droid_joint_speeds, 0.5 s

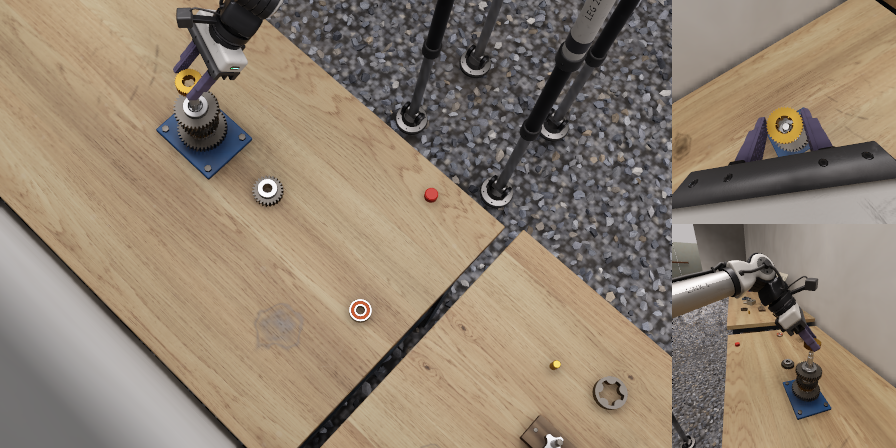R joints 83 85 -80 115 57 -75 -128, 774 -250 225, 62 -22 -75, -34 -94 0, 47. Torso joints 670. Base. Camera 1119 390 1528, -24 -20 -95, -69 72 2

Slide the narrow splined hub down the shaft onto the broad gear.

[0.00, -0.06, -0.07, 0.00, -0.07, 0.05, -0.01, 0.67, 0.000, 0.000, 0.000, 0.000]
